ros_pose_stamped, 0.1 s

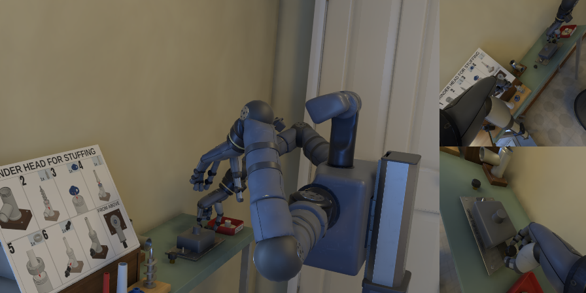R 492 -114 44, -1 -1 -100, 82 58 -1, 16, tips 15 25 124, 15 68 126, 7 44 71, -9 40 63, -21 39 57. L 250 349 317, 0 0 -100, -94 34 0, 96, tips 15 12 123, 21 -106 124, 4 -106 125, -13 -107 122, -28 -104 102. Base. Camera -261 1520 669, 40 -90 -19, -91 -42 7
right_pose: {position: {x: 0.4918, y: -0.1142, z: 0.0437}, orientation: {x: -0.459, y: -0.888, z: 0.007, w: 0.001}}
right_gripper: {position: 0.0158}
right_thumb: {thumb_x: 0.0146, thumb_y: 0.0253, thumb_z: 0.1240}
right_index: {index_x: 0.0152, index_y: 0.0684, index_z: 0.1256}
right_middle: {middle_x: 0.0069, middle_y: 0.0437, middle_z: 0.0708}
right_ring: {ring_x: -0.0093, ring_y: 0.0397, ring_z: 0.0627}
right_little: {little_x: -0.0214, little_y: 0.0394, little_z: 0.0569}
left_pose: {position: {x: 0.2499, y: 0.3495, z: 0.3171}, orientation: {x: 0.575, y: -0.818, z: 0.001, w: 0.000}}
left_gripper: {position: 0.0960}
left_thumb: {thumb_x: 0.0151, thumb_y: 0.0120, thumb_z: 0.1231}
left_index: {index_x: 0.0211, index_y: -0.1057, index_z: 0.1242}
left_middle: {middle_x: 0.0040, middle_y: -0.1062, middle_z: 0.1253}
left_ring: {ring_x: -0.0125, ring_y: -0.1069, ring_z: 0.1215}
left_little: {little_x: -0.0281, little_y: -0.1044, little_z: 0.1022}
base: {forward: 0.0000, left: 0.0000, turn_left: 0.000}

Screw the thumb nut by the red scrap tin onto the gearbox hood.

right_pose: {position: {x: 0.4924, y: -0.1142, z: 0.0445}, orientation: {x: -0.362, y: -0.932, z: 0.001, w: 0.004}}
right_gripper: {position: 0.0107}
right_thumb: {thumb_x: 0.0150, thumb_y: 0.0288, thumb_z: 0.1245}
right_index: {index_x: 0.0152, index_y: 0.0634, index_z: 0.1256}
right_middle: {middle_x: 0.0059, middle_y: 0.0437, middle_z: 0.0747}
right_ring: {ring_x: -0.0103, ring_y: 0.0407, ring_z: 0.0665}
right_little: {little_x: -0.0213, little_y: 0.0394, little_z: 0.0589}
left_pose: {position: {x: 0.2504, y: 0.3496, z: 0.3169}, orientation: {x: 0.575, y: -0.818, z: 0.001, w: 0.000}}
base: {forward: 0.0000, left: 0.0001, turn_left: 0.000}
